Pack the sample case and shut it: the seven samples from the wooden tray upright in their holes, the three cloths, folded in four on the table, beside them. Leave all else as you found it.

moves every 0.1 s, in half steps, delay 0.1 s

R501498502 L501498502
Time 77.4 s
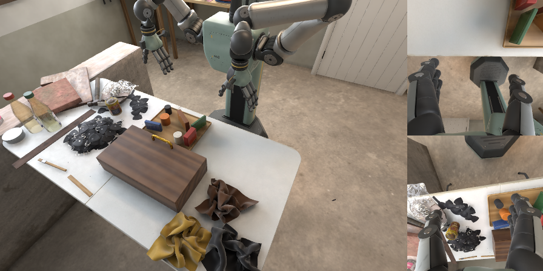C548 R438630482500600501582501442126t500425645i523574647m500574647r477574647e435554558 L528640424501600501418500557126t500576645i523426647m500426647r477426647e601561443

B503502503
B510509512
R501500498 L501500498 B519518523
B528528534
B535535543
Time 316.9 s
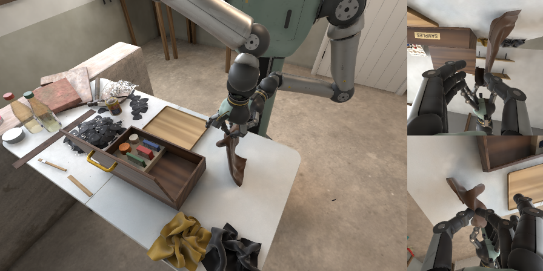C548 R516631371490599510424486563000t500490644i523577645m500508645r477578645e471530408 L526650399437521425577500436034t500526645i523475647m500475647r477475647e643648443

L480496504498482501500e442522553
L474496503498476501500r500500499e429522577
L477496499498474501500e425514582
L480496496498476501500e430506573
L484498491498482501500e447502544
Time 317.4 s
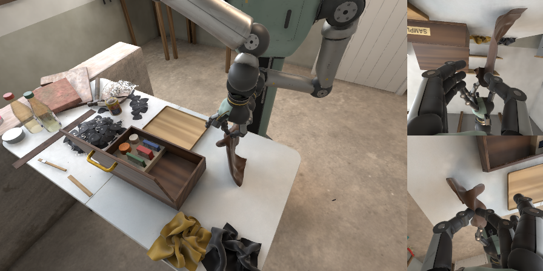C548 R516631371490599510424486563000t500490644i523577645m500508645r477578645e471530408 L521649399453518414588500452034t500527645i523475647m500475647r477475646e628652458

L488498486e464502514
L490498484500496500500e478502497
L491498483
L490498484
L488498484
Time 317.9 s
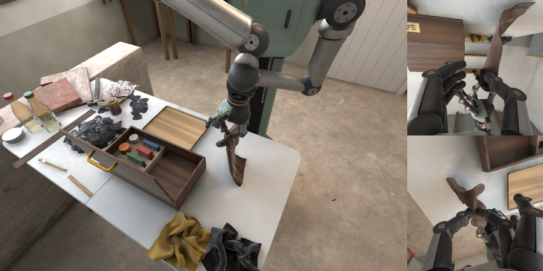C548 R516631371490599510424486563000t500490644i523577645m500508645r477578645e471530408 L518649394459517411591500458034t500527645i523475647m500475647r477475646e618653463

L490496484
L493498488
hold
hold
L501498502
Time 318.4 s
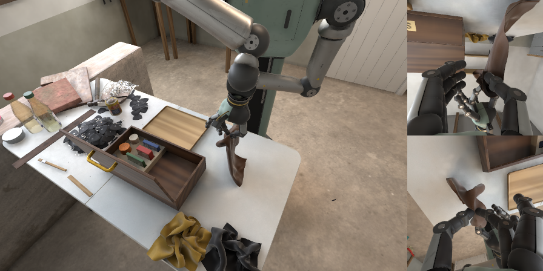C548 R516631371490599510424486563000t500490644i523577645m500508645r477578645e471530408 L515649391458517411591500458034t500527645i523475647m500475647r477475646e616653461

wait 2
L502498499t500497500i500503500m500503500r500502500
Lt500495500i500505500m500505500r500504500
L501496496i500505500m500505500
L501496496t500495500i500505500m500505500r500504500
L503496497t500495500i500505500m500505500r500504500
L505498497t500495500i500505500m500505500r500504500
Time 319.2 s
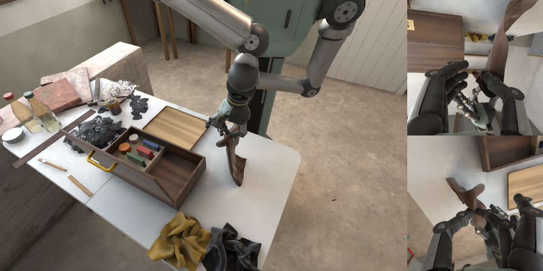C548 R516631371490599510424486563000t500490644i523577645m500508645r477578645e471530408 L516648390458517411591500458025t500522645i523480647m500480647r477479646e616653461

L505498497t500495500i500505500m500505500r500504500
L505498497t500495500i500505500m500505500r500504500
L505498497t500495500i500505500m500505500r500504500
L505498497t500495500i500505500m500505500r500504500
L504498499t500495500i500505500m500505500r500504500
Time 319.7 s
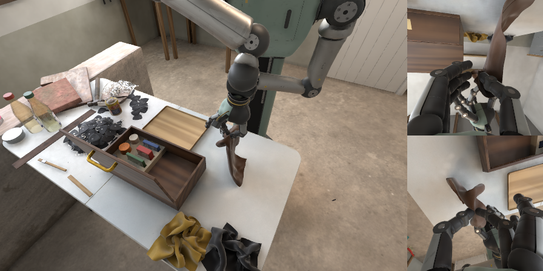C548 R516631371490599510424486563000t500490644i523577645m500508645r477578645e471530408 L517648389458518411591500458011t500516645i523487647m500487647r477484646e617653460

L504498499t500495500i500506500m500505500r500504500
L504500499t500495500i500506500m500505500r500504500
Lt500495500i500506500m500506500r500504500
L502498501t500495500i500506500m500506500r500504500
Lt500494499i500506499m500507499r500504500
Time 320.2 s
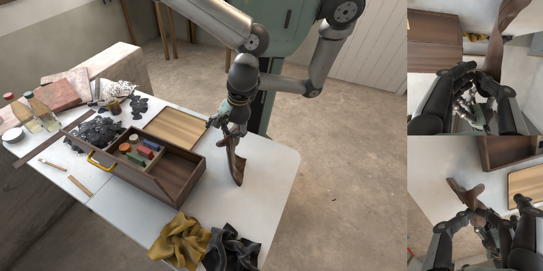C548 R516631371490599510424486563000t500490644i523577645m500508645r477578645e471530408 L517648388458518411591500458000t500510645i523494647m500492647r477490646e618653459

Lt500497499m500504498r500504500
Lt500498499i500502500r500504500
Lr500505500
Lr500505500
Lt500497499m500504499r500502500
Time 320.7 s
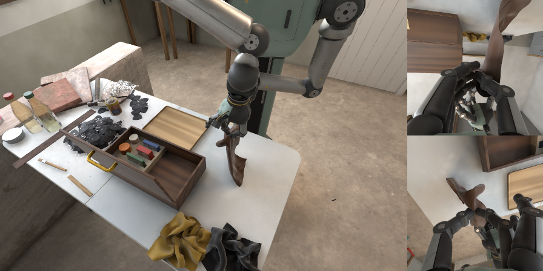C548 R516631371490599510424486563000t500490644i523577645m500508645r477578645e471530408 L518648388458518411591500458000t500510646i523500647m500492648r477495646e618653459

Rt500498502m500498500r500499500 Lt500494498i500502499m500505498
Rt500477508i500499501m500522507r500498501
Rt500454507i500498501m500551506r500497501 Lm500506498
Rt500445502i500497502m500555503
Rt500455496m500537498r500498501
